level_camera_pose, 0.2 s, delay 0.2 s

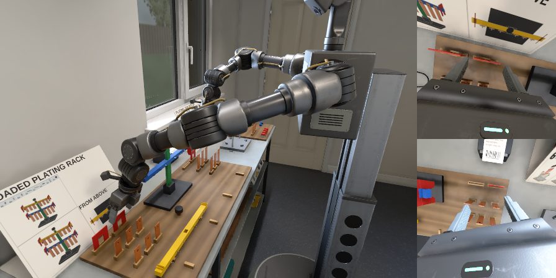R -45 427 1270, -30 95 3, 2 -2 100, 76. L -306 558 724, -35 93 14, 37 0 93, 78. Base. Camera 654, 0 36 93, 100 -1 0
R489607568470595503502498600076 L424639431465593514537500593078 B500500500

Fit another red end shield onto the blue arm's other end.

L421647432464592514537500593078
